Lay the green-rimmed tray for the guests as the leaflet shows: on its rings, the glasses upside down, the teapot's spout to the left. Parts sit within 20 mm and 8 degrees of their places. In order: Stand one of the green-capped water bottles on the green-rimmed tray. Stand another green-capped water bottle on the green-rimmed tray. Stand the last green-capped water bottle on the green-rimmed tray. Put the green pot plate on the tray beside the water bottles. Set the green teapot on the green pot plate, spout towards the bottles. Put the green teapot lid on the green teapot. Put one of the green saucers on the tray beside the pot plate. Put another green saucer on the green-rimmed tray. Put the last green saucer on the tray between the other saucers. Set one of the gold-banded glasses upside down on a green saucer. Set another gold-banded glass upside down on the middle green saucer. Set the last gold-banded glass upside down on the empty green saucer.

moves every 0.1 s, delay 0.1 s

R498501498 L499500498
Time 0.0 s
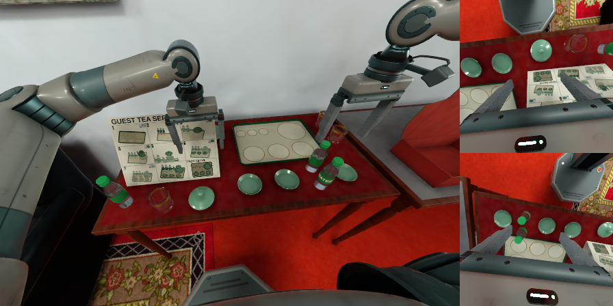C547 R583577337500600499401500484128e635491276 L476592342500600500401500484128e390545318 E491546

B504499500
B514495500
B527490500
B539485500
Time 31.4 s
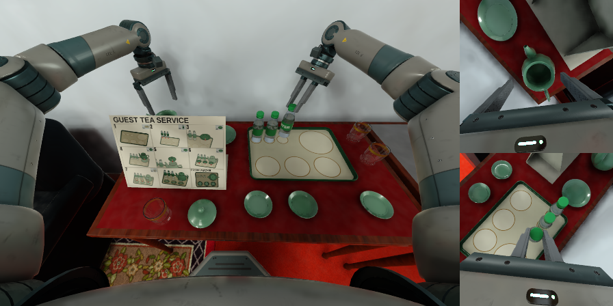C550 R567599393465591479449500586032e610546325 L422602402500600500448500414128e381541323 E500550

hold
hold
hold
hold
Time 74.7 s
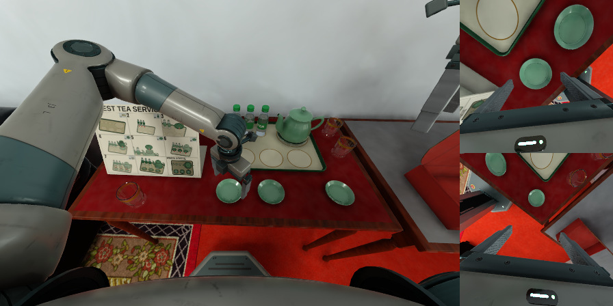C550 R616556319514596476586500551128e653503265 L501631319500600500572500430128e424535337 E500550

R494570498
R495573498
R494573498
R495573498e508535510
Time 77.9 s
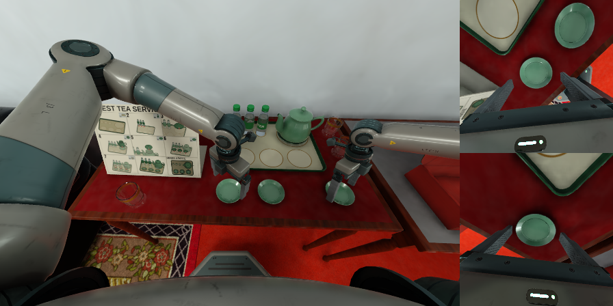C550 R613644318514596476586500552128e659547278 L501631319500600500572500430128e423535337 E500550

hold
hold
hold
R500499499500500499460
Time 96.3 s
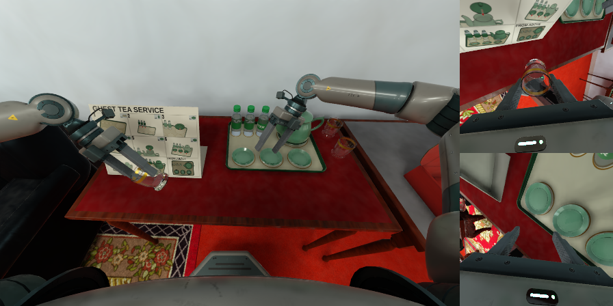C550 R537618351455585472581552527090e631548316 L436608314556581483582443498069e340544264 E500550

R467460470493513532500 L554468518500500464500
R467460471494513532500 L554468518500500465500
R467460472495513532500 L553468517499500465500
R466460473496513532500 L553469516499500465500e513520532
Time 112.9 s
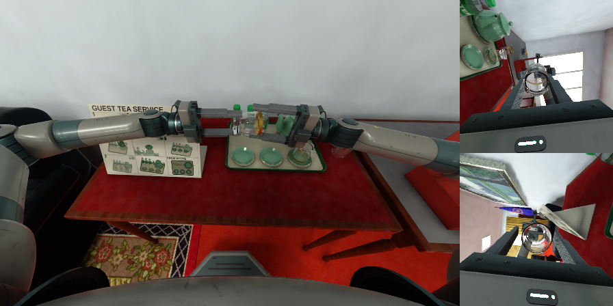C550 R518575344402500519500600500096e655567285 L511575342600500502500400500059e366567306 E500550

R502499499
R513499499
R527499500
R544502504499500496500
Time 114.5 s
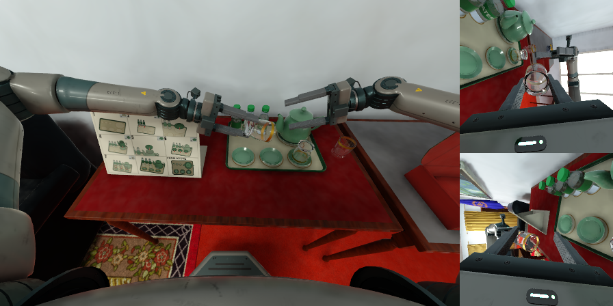C550 R553583362409540513540592495096e659548281 L521584347594533501533406500059e380539319 E500550

Le496524499
Le497525499
Le496526499
Re499501502 Le497529498
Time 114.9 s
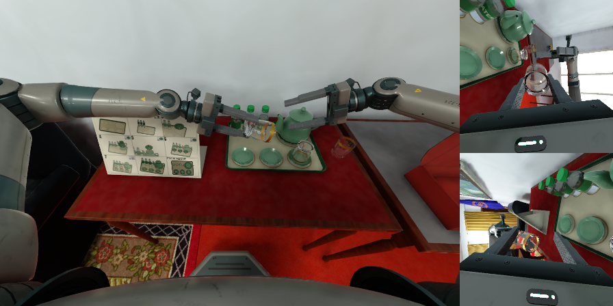C550 R553584362409540513539592495096e658548281 L521584347594533501533406500059e378548318 E500550

Le498530498
Le497533497
Le499536497
Le502541497
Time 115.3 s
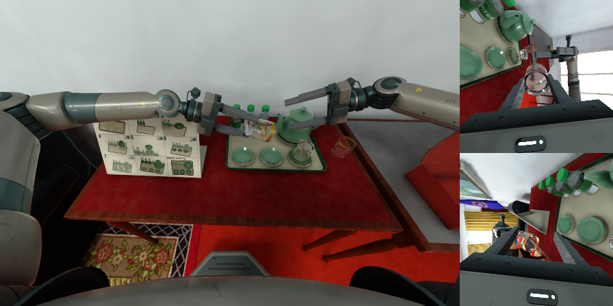C550 R553583362409540513539592495096e658548281 L521584347594533501533406500059e377556317 E500550

Le502543496
Le503545495
R506502506499500496500 L505503501500500504500e513534503
R522508521498499488500 L515512505500500514500e527505518
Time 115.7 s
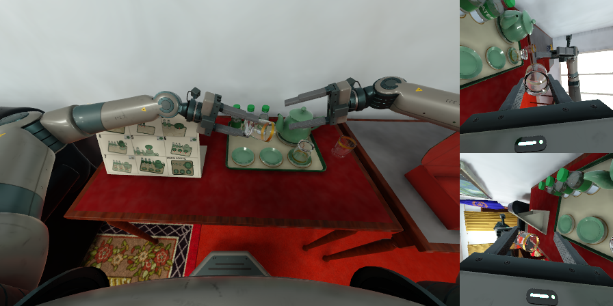C550 R553583363409540513540591495096e658548281 L521584347594534501534406500059e378569316 E500550

R539514534497497480500 L525520511500500524500
R553519540497496474500 L532526515500500531500
R561521537497496472500 L533528517500500534500
R567521530497497471500 L531528516500500534500
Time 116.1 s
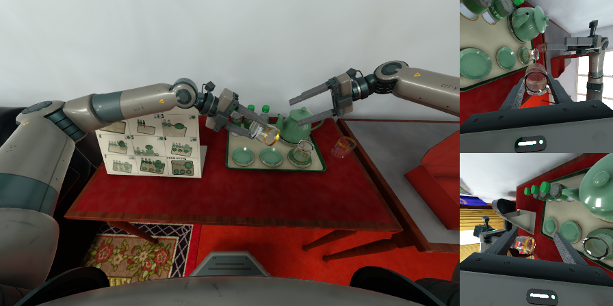C550 R565588373419558509558582494096e655544287 L529591350583556500556417501059e389563324 E500550

R571521521497497471500e483477521 L529527515501499534500
R575520511497497470500 L528527515501499534500
R577519502498497470500 L528527515501499534500
R578518493499497470500 L527528515501500534500
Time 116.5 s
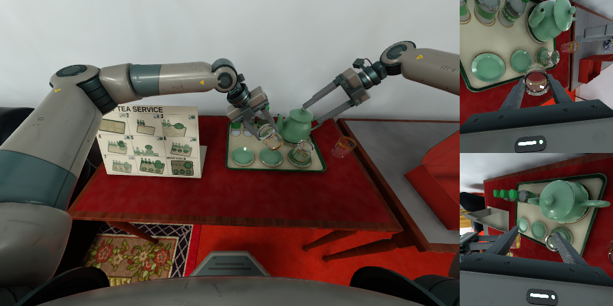C550 R587595380441580504580559495096e649537294 L539601356556583500583444501059e414546336 E500550

R578519487499496470500 L525528514501500534500
R578519482499496470500 L523530513501500534500
R575521480499496470500e504491492 L520531511501500531500
R571524480499497471500 L515531509501500526500
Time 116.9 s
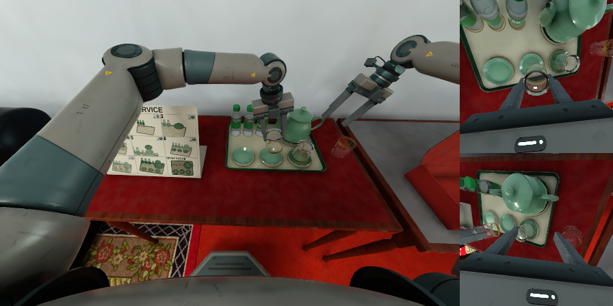C550 R612602377469595501595531498096e650533292 L547611361520598499598480501059e447537338 E500550

R561528483499497474500 L509526505501500518500
R546530487499497480500 L504517502
R528526492500498487500
R514517495500499493500
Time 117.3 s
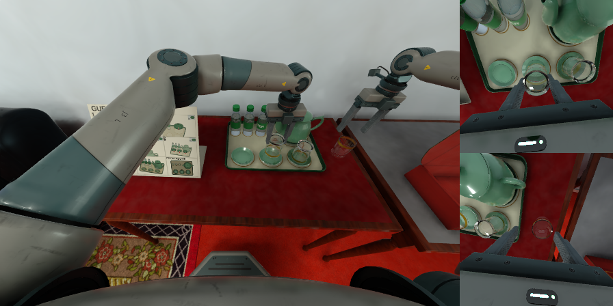C550 R632613372497600500600503501096e651533289 L550619363500600500600500501059e470539335 E500550

hold
hold
L499498499
hold
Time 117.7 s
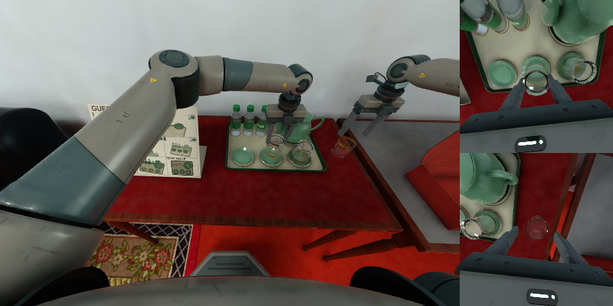C550 R634615371499600500600501501096e652533289 L550619363500600500600500501059e470539335 E500550

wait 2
R498498499 L498498499
hold
R497498499 L498497499
R498498499
hold
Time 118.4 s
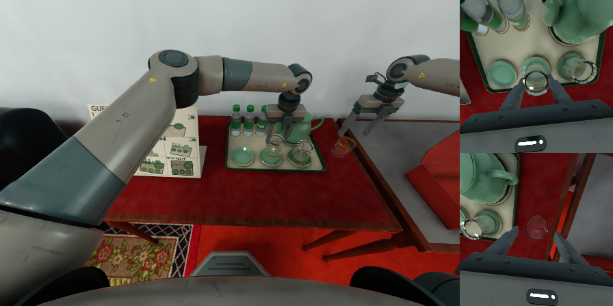C550 R634615371499600500600501501096e652533289 L550619363500600500600500501059e470539335 E500550

hold
R500506498 L498503499
R502515497 L498508499
R503526496500500499500 L498516499
R503532496 L499519500
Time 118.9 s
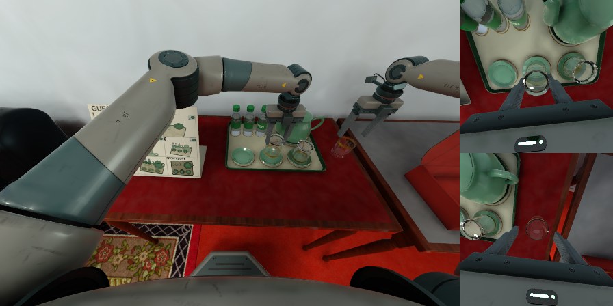C550 R634617371499600500600501501096e652534289 L550620363500600500600500501059e470540335 E500550

R502532496e498511506 L500519500
R501528497 L499516499
R500522498 L499511499
R499516498 L499507499500500500500
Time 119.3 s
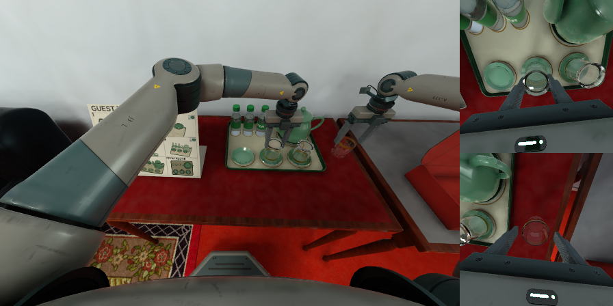C550 R635627370500600500600500501096e652537289 L550626364500600500600500501059e470543335 E500550

R499511498 L499503499
R499508499500500500460 L499501498500500500525
R500504499500500500460
R499501500500500500460
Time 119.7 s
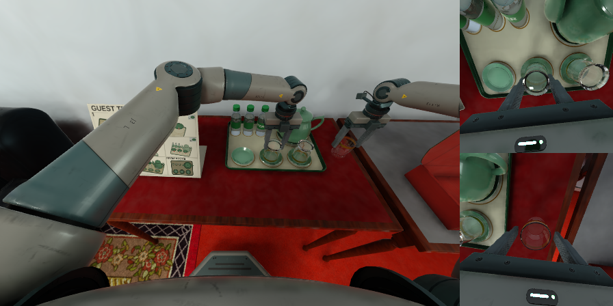C550 R635632370500600500600500501072e652539290 L550628364500600500600500501084e471545335 E500550

R500500499500500500490
R500500499500500500490
R500500499500500500490
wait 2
R499498499 L499497499
R499488499 L499487499
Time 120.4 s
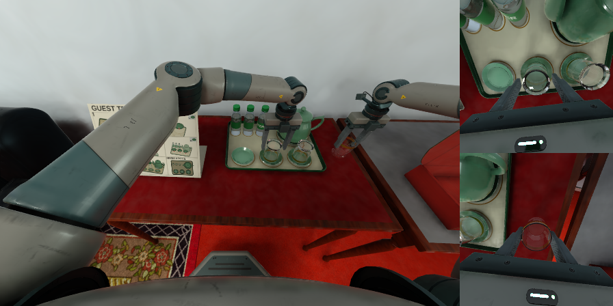C550 R635632371500600500600500501070e652539290 L550628364500600500600500501084e471545335 E500550

R497475498500500502500 L499474499500500499500
R484459496500500508500 L496459498500500493500
R469450491500500516500 L490449495500500485500
R451448487500500523500e507493486 L478447491500500476500
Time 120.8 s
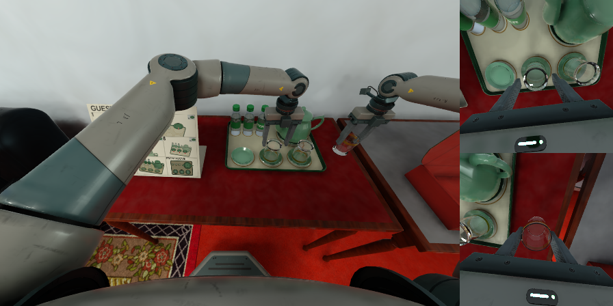C550 R633625370496600500600504501070e652538288 L550620363503600500600497501084e469541335 E500550

R438451485500500526500e507496486 L468449488500500469500
R430456483500500528500e507499487 L459453484500500465500
R426460482500500528500 L455456482499500464506
R425463480500500529500 L452459481499500463500
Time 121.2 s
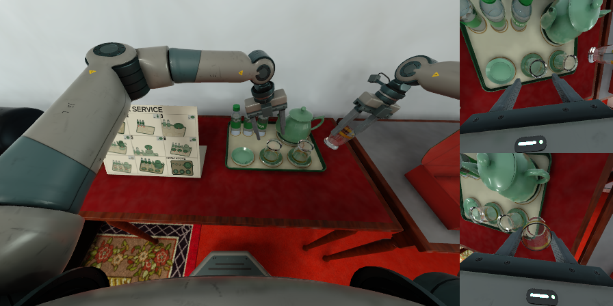C550 R614610365468595500595532501070e656536283 L540604360536593501593464501084e439537338 E500550

R425464480500500529500 L450461480499500463500e384538472
R425464480500500529500e505509492 L448462480499500463500e390547462
R425463480500499529500e504510494 L447461480500500463500
R425463480499499529500e503509496 L446461481500500463500
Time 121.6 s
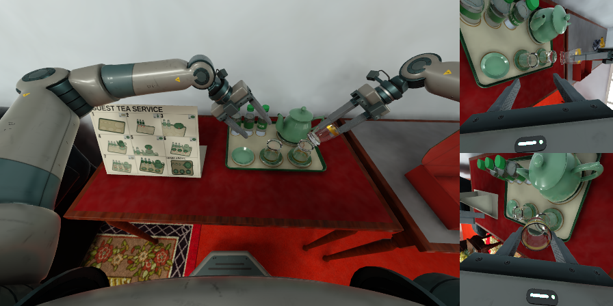C550 R591599359440580500580560501070e658538279 L525592354570572501572430501090e401546331 E500550

R425463480499500529500e502511498 L445461481500500463500
R426463480499500530500e502512498 L445460481500500463500
R427463480500500529500 L447458480500500463500
R428462480500500529500 L456456479500500462500
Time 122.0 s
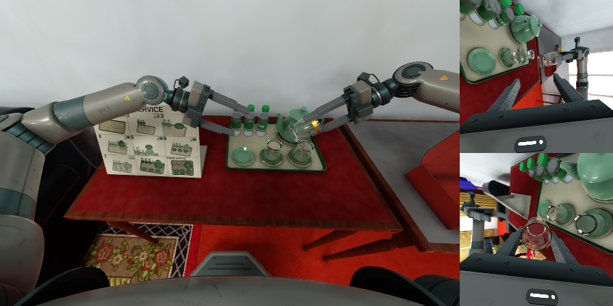C550 R567587353418558499558582501070e660541277 L508579348592538501538408501090e373565313 E500550

R428462480500500529500 L466457480500500464500
R428463481499500529500 L479469486500500474500
R429464482499500529500 L489482493500500485500
R430466484499500529500e488525525
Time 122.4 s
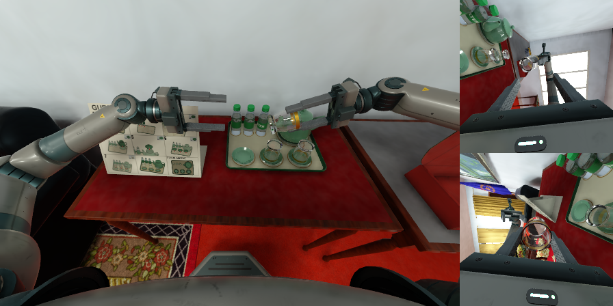C550 R542574346403526498526597501070e659548281 L498566342600503502503400500090e363586295 E500550

R433470485500500527500 L502498499
R440479489500500520500 L518499498
R450489493 L533499498500500499500
R467495497 L538499498
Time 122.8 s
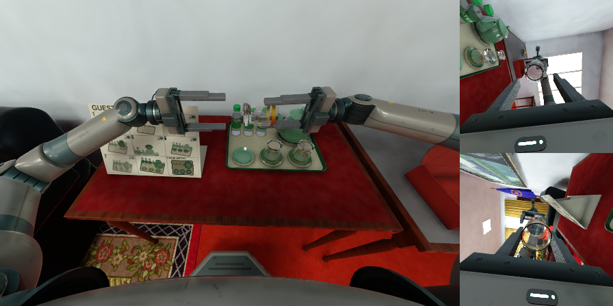C550 R524567342400503498503600500070e656554287 L500566342600501502501400500090e364587295 E500550

L533499499
L520499499
R498499498
R499499498500501501500 L502499498500500500500
